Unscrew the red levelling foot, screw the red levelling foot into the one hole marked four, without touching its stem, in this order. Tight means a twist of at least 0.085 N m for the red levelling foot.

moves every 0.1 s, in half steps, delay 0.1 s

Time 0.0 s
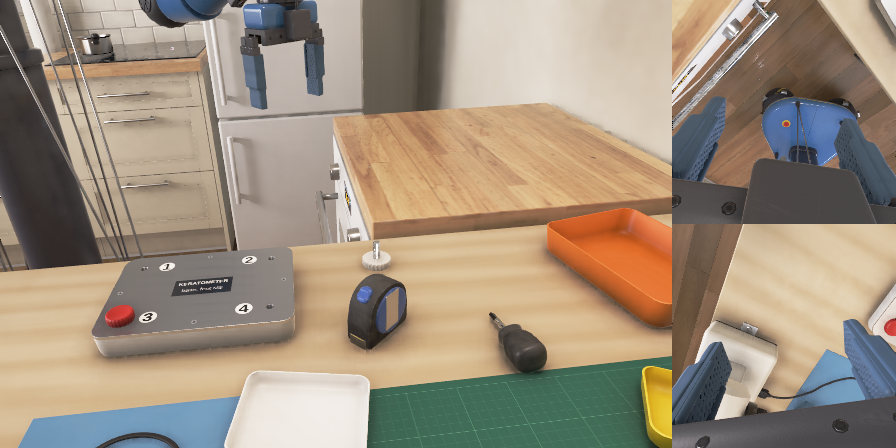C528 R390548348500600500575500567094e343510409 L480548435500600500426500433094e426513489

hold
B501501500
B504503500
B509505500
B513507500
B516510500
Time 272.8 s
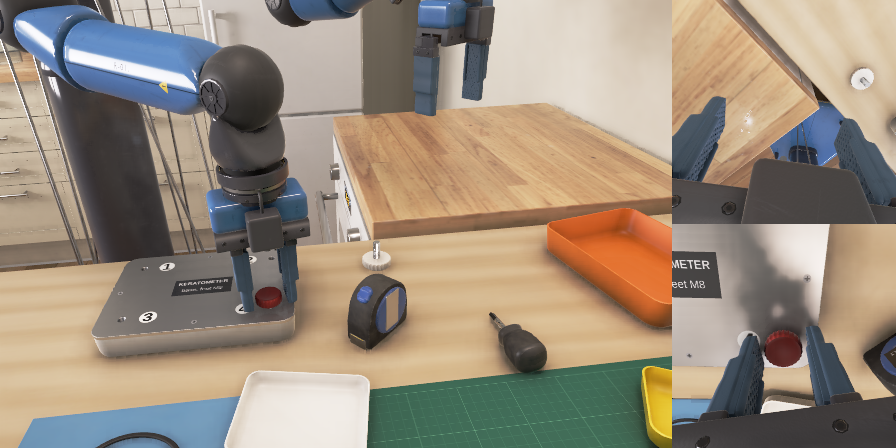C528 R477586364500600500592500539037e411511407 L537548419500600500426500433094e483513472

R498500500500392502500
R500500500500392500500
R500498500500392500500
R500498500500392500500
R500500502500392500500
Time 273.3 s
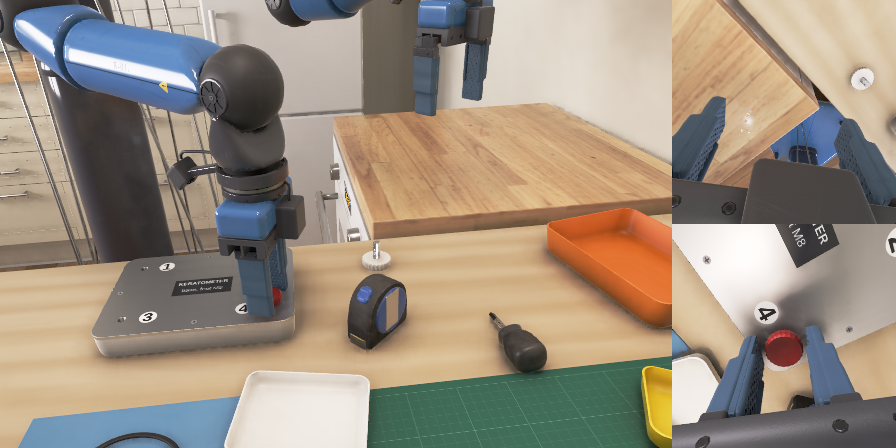C528 R477586364500600500512500599037e411511406 L537548419500600500426500433094e483513472

R500500500500392500500
R500500500500392500500
R500498500500392500500
R500498500500392500500
R500500500500392500500
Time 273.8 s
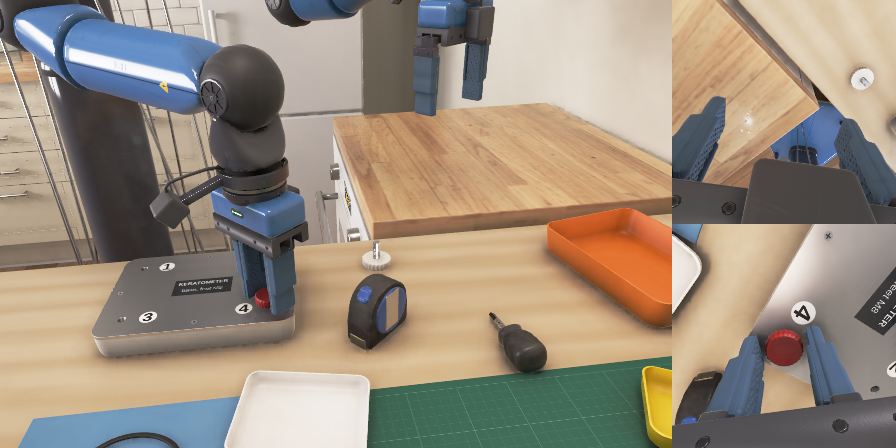C528 R477586364500600500420500560037e411511406 L537548419500600500426500433094e483513472

R498500500500392500500
R498498500500392500500
R500500500500394500495
R500500500500392500500
R500498502500400500495
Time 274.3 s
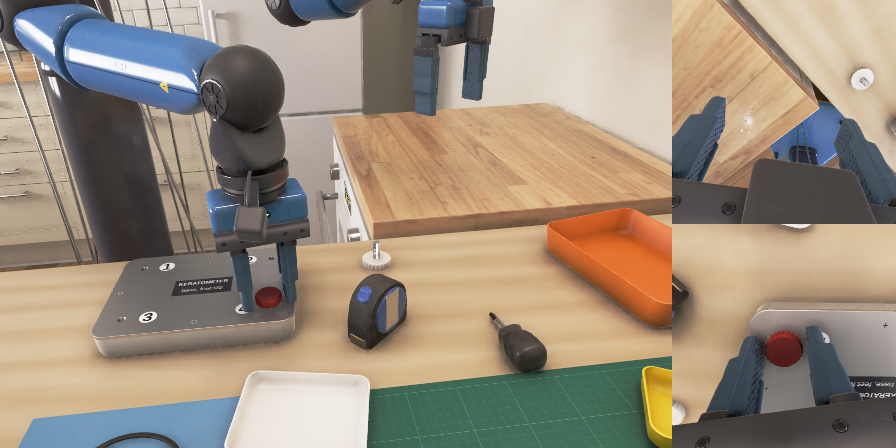C528 R477586364500600500408500462037e412511406 L537548419500600500426500433094e483513472

R500498502500438500500
R500500500500480500495
hold
R500500500500500498495
hold
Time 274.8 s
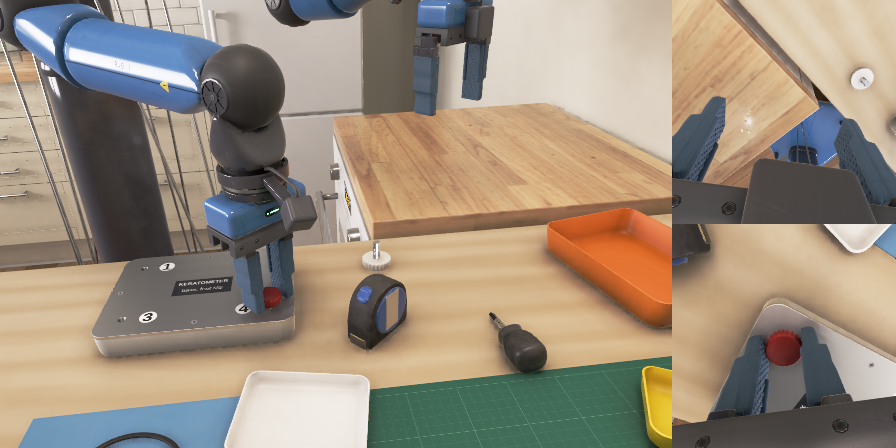C528 R477586364500600500429500430029e412511406 L537547419500600500426500433094e483513472

R500500500500500500495
hold
R500500500500500500504
hold
R500500500500508500500
R500500500500548500500
R500500500500588500500
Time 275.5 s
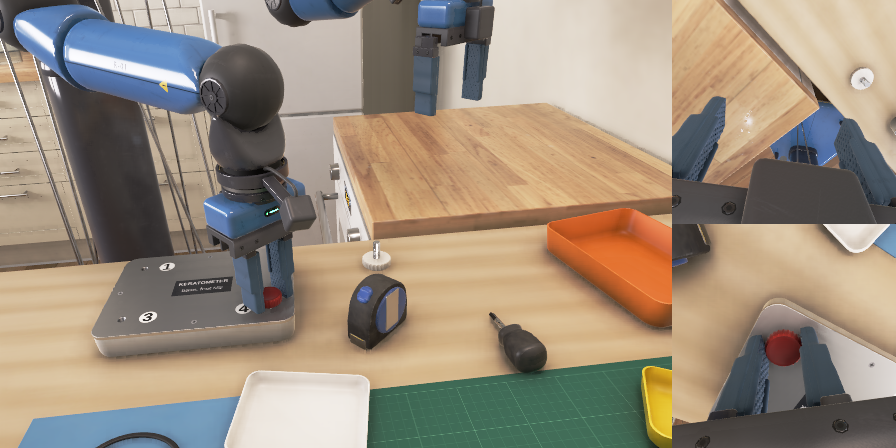C528 R477586364500600500427500432029e411511407 L537548419500600500426500433094e483513472

R500500500500604500500
R500500500500606500500
R500500500500608500500
R500500500500608500500
R500500500500608500500
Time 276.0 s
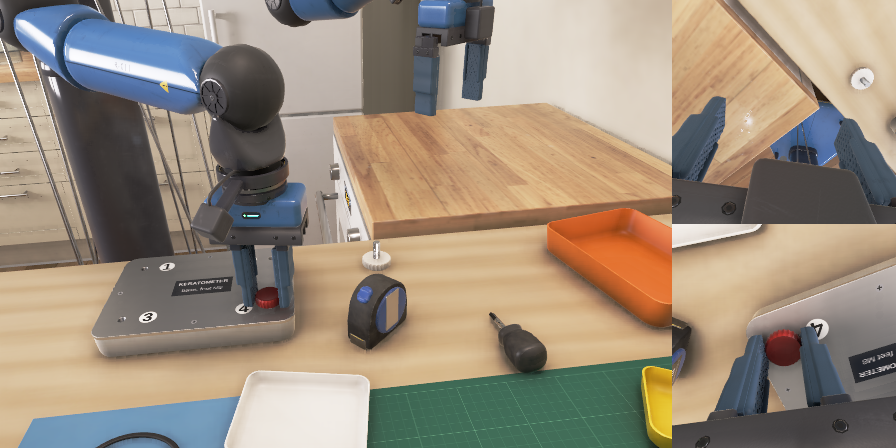C528 R477586364500600500402500520029e412511406 L537548419500600500426500433094e483513472

R500500500500608500500
R500500500500608500500
R500500500500608500500
R500500500500608500500
R500500500500608500500
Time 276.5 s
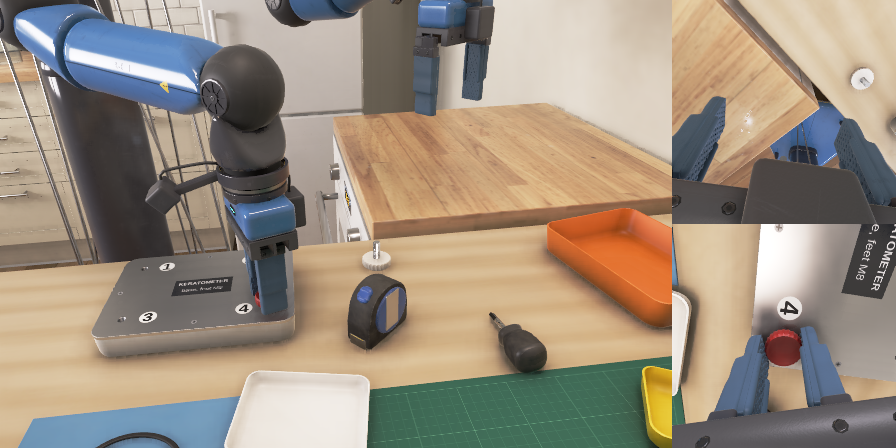C528 R477586364500600500468500595029e412511406 L537548419500600500426500433094e483513472

R500500500500608500500
R500500500500608500500
R500500500500608500500
R500500500500608500500
R500500500500608500500
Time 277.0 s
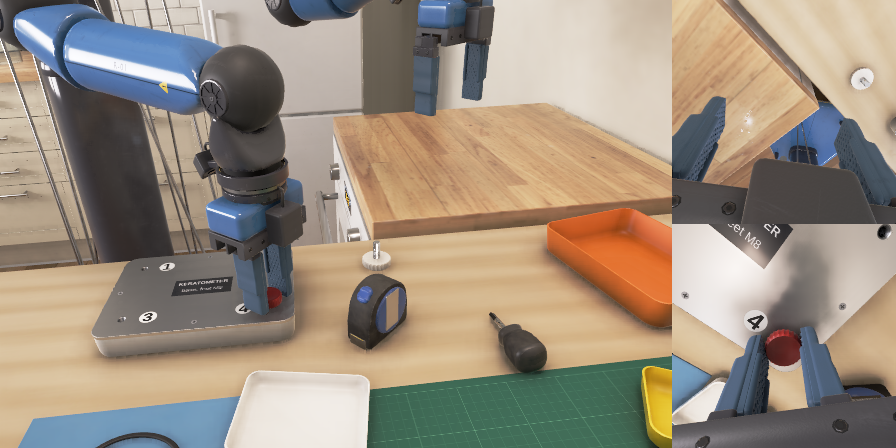C528 R477586364500600500566500575029e412511406 L537548419500600500426500433094e483513472

R500500500500608500500
R500500500500608500500
R500500502500608500500
R500500502500608500500
R500500502500608500500
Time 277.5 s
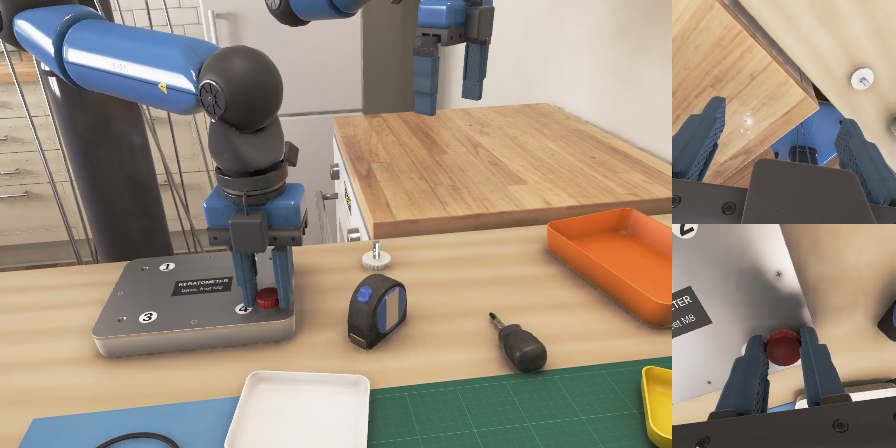C528 R477586364500600500598500480029e411511406 L537548419500600500426500433094e483513472

R500500500500606500500
R500500500500606500500
R500500500500608500500
R500500500500608500500
R500500500500608500500
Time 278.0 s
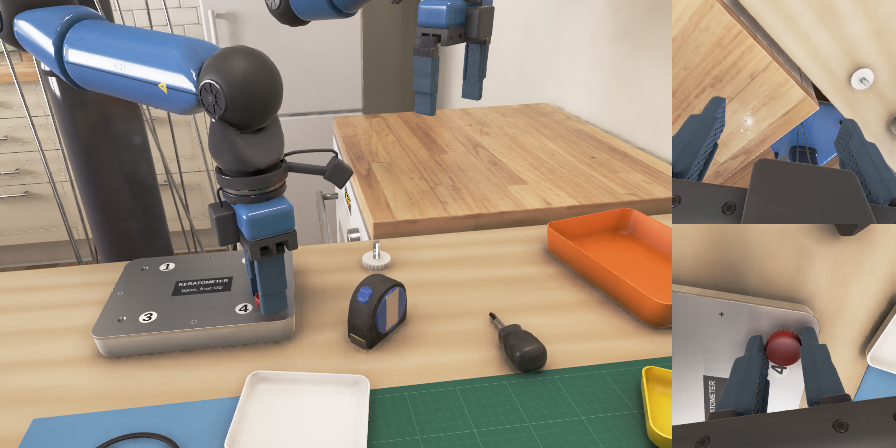C528 R477586364500600500533500405029e411511407 L537548419500600500426500433094e483513472

R500500500500600500510
R500500500500562500508
R500500500500522500500
hold
hold
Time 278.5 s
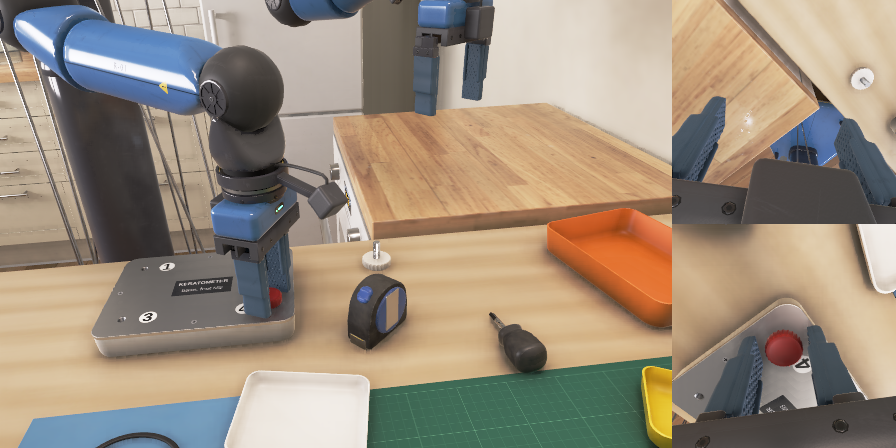C528 R477586364500600500464500407037e411511407 L537548419500600500426500433094e483513472

hold
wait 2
R500500502500454500500
R500500502500406500500
R500500500500392500500
R500500500500392500500
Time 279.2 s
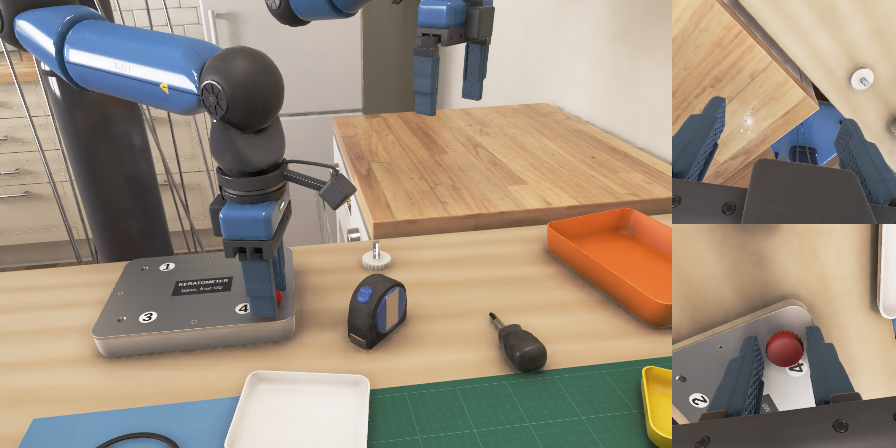C528 R477586364500600500499500400037e411511407 L537548419500600500426500433094e483513472

R500498500500392500500
R498498500500394500500
R498500500500394500500
R500500500500392500500
R500500500500392500500
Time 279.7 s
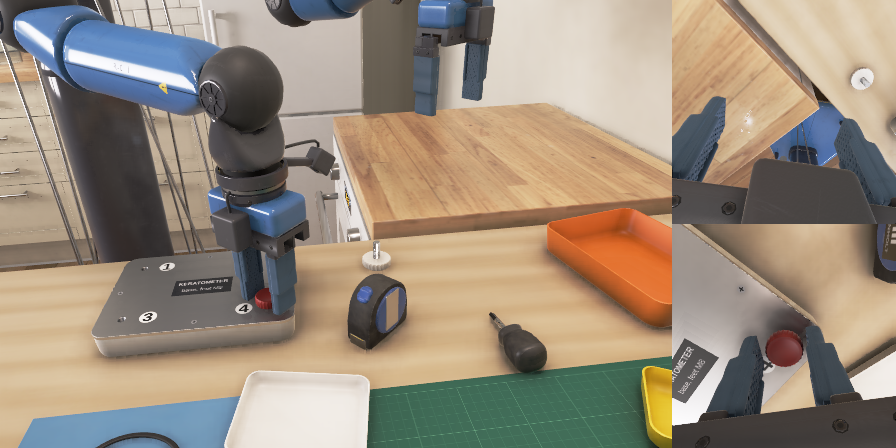C528 R477586364500600500586500448037e411511407 L537548419500600500426500433094e483513472

R500498500500392500500
R500498500500392500500
R500500500500392500500
R498500500500392500500
R498498500500392500500
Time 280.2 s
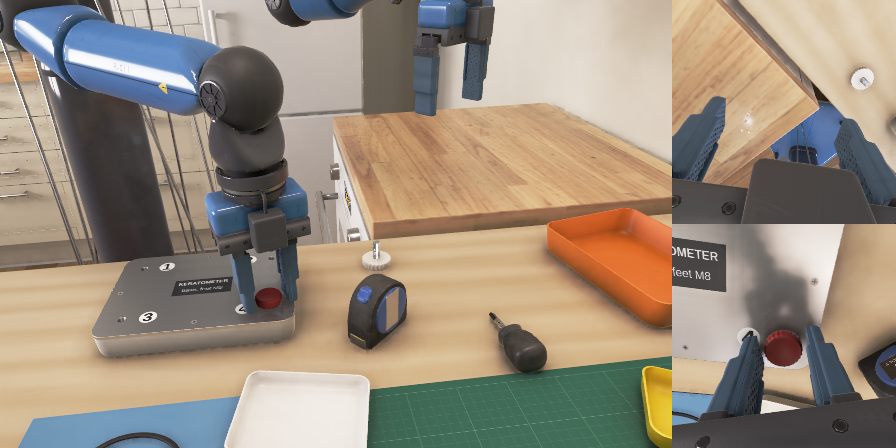C528 R477586364500600500587500549037e411511406 L537548419500600500426500433094e483513472

R500500500500392500500
R500500500498392500500
R500498500498392500500
R500500502500392500500
R500500502500394500500
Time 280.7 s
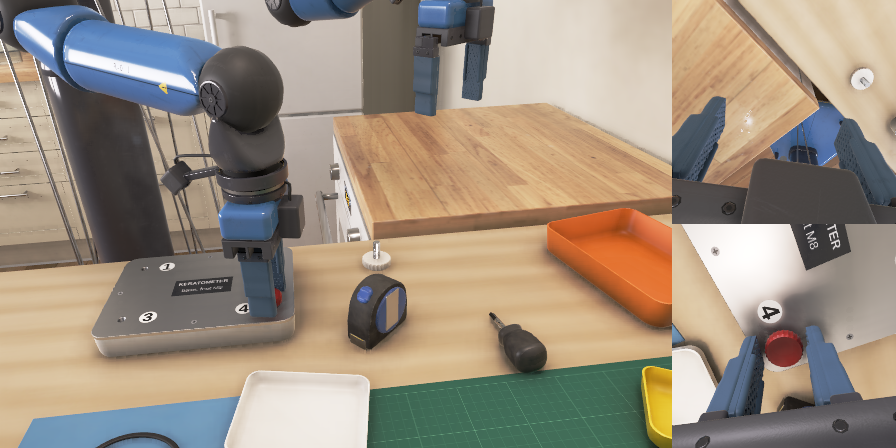C528 R477586364500600500502500600037e411511407 L537548419500600500426500433094e483513472

R500498500500394500500
R500498500500392500500
R500500500500392500500
R498500500500392500500
R500500500500392500500
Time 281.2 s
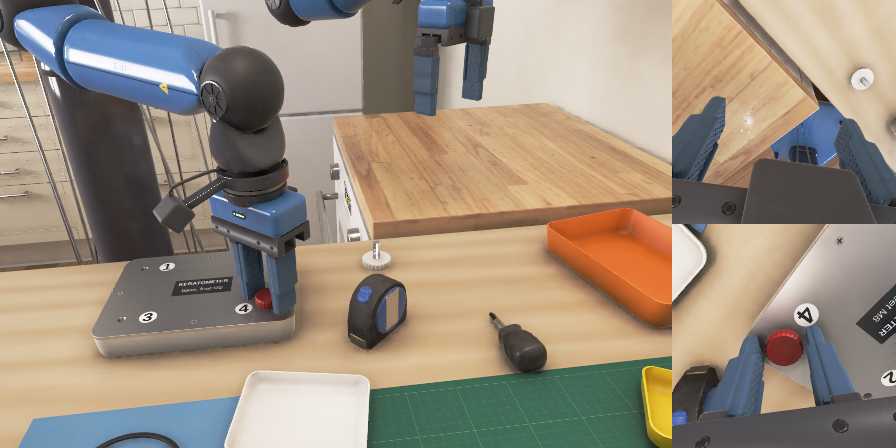C528 R477586364500600500415500552037e412511406 L537548419500600500426500433094e483513472

R500500500500392500500
R500498500500392500495
R498498500500392500500
R500500500500400498495
R500500500500438498500
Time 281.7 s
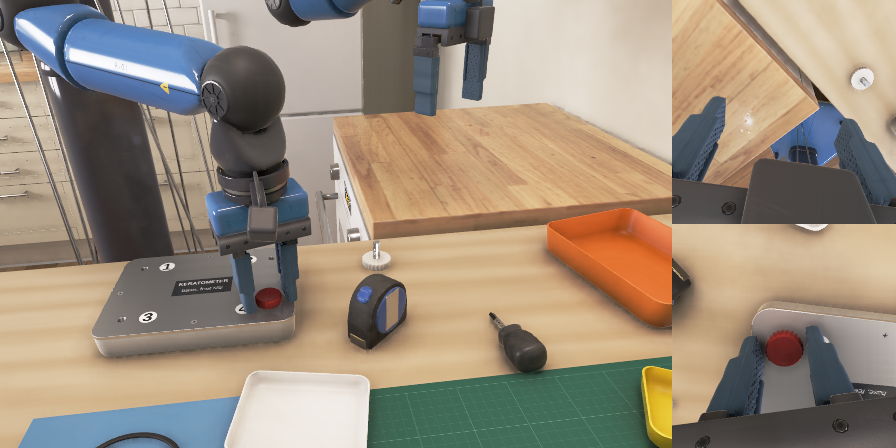C528 R477586364500600500412500452037e412511406 L537548419500600500426500433094e483513472

R500498500500480500495
hold
R500500500500500500495
hold
hold
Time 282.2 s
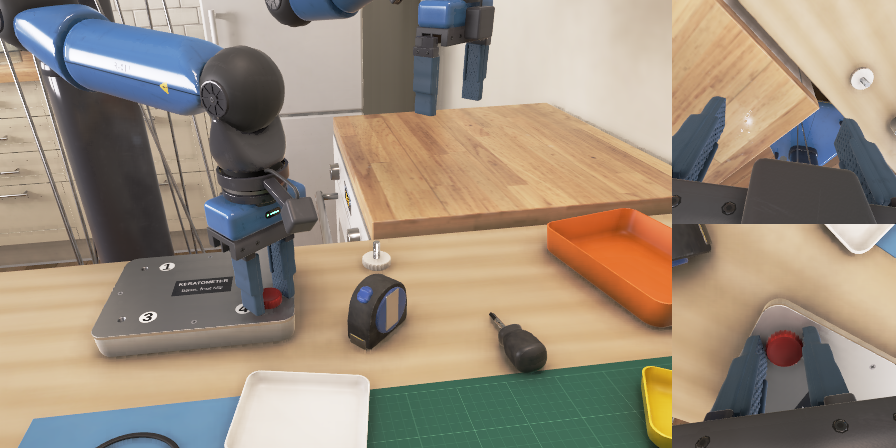C528 R477586364500600500429500430031e412511406 L537548419500600500426500433094e483513472

R500500502500502500495
hold
R500500500500500500495
hold
R498500500500500500504
hold
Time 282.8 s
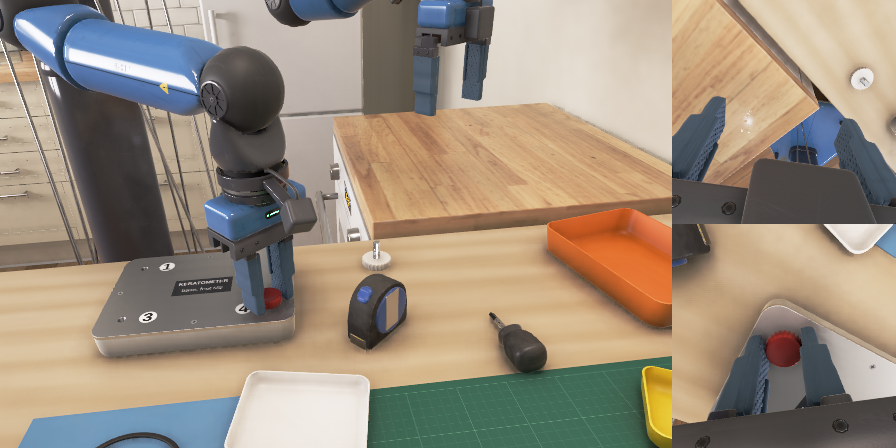C528 R477586364500600500428500430029e412511406 L537548419500600500426500433094e483513472

hold
R500500502500546500500
R500500502500592500500
R500500502500606500500
R500500502500608500500
R500500502500608500500
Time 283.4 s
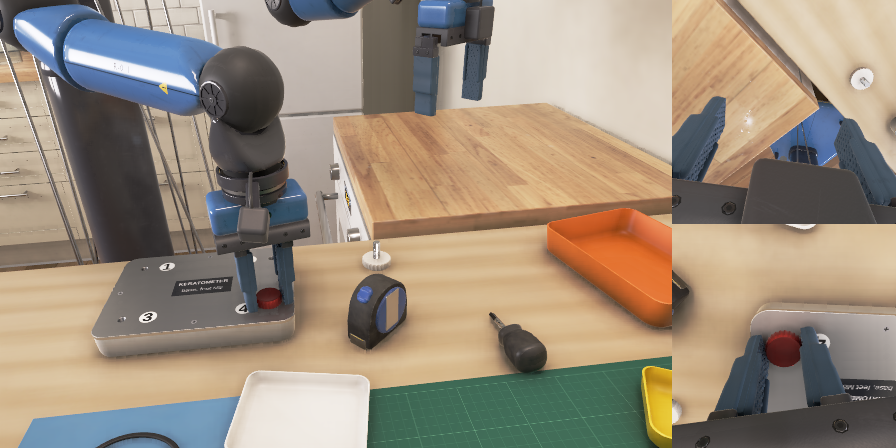C528 R477586364500600500402500479029e412511406 L537548418500600500426500433094e483513472

R500500502500608500500
R500500502500608500500
R500500502500608500500
R500500502500608500500
R500500502500608500500
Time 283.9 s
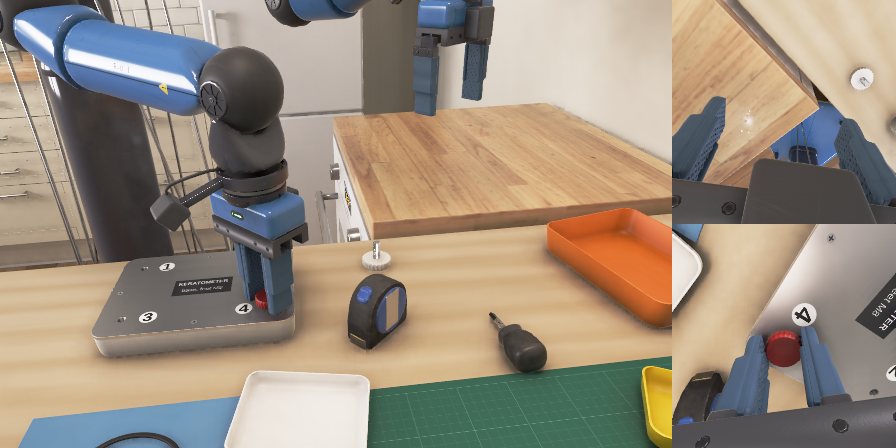C528 R477586364500600500433500574029e411511406 L537548418500600500426500433094e483513472

R500500500500606500500
R500500500500606500500
R500500500500608500500
R500500500500608500500
R500500500500608500500
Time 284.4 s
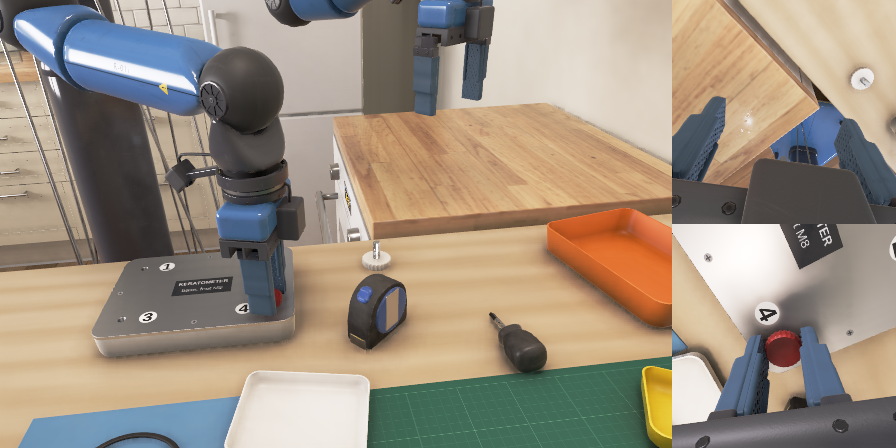C528 R477586364500600500530500595029e411511406 L537548419500600500426500433094e483513472

R500500500500608500500
R500500500500608500500
R500500500500608500500
R500500500500608500500
R500500500500608500500
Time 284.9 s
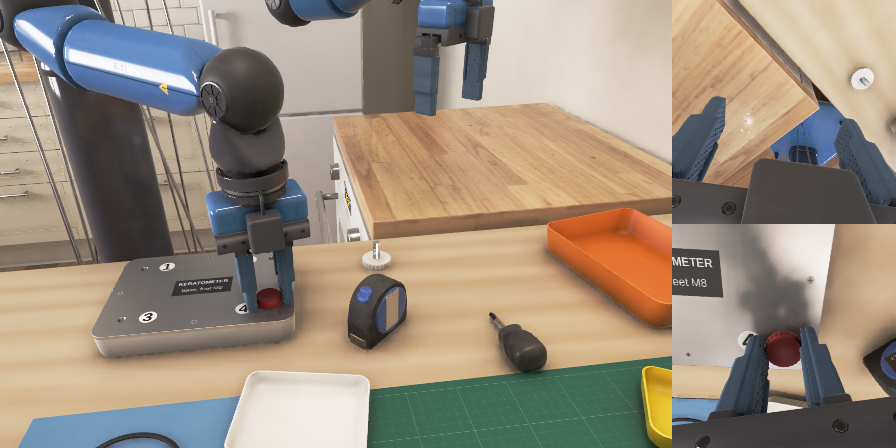C528 R477586364500600500598500522029e411511406 L537548419500600500426500433094e483513472

R500500500500608500500
R500500500500608500500
R500500500500608500500
R500500500500608500500
R500500500500608500500
